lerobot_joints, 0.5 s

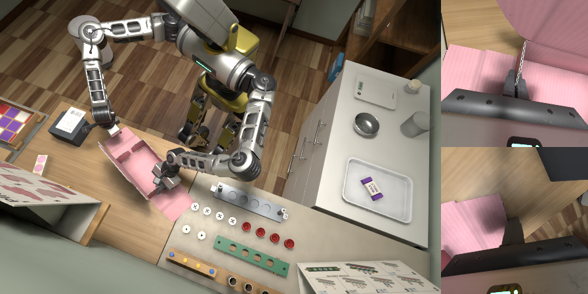R joints 96 35 -123 90 -91 71 -120, 467 -239 14, -2 -22 -98, -9 -97 22, 0. L joints 93 30 -124 103 -139 53 -85, 519 116 18, 58 -5 -81, -8 -100 1, 2. Torso joints 386. Base. Camera 594 442 1057, -35 -23 -91, -65 76 6
{"right_j1.pos": 96.4, "right_j2.pos": 35.1, "right_j3.pos": -123.3, "right_j4.pos": 90.3, "right_j5.pos": -91.2, "right_j6.pos": 71.3, "right_j7.pos": -119.8, "right_grip.pos": 0, "left_j1.pos": 92.6, "left_j2.pos": 30.0, "left_j3.pos": -123.6, "left_j4.pos": 103.5, "left_j5.pos": -138.9, "left_j6.pos": 52.9, "left_j7.pos": -84.7, "left_grip.pos": 2, "t1.pos": 385.7, "forward.pos": 0.0, "left.pos": 0.0, "turn_left.pos": 0.0}

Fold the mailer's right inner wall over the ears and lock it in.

{"right_j1.pos": 95.4, "right_j2.pos": 41.4, "right_j3.pos": -119.1, "right_j4.pos": 92.0, "right_j5.pos": -87.1, "right_j6.pos": 65.6, "right_j7.pos": -125.8, "right_grip.pos": 0, "left_j1.pos": 90.5, "left_j2.pos": 29.6, "left_j3.pos": -124.3, "left_j4.pos": 102.0, "left_j5.pos": -140.4, "left_j6.pos": 52.2, "left_j7.pos": -83.6, "left_grip.pos": 0, "t1.pos": 384.6, "forward.pos": 0.0, "left.pos": 0.1, "turn_left.pos": 0.0}
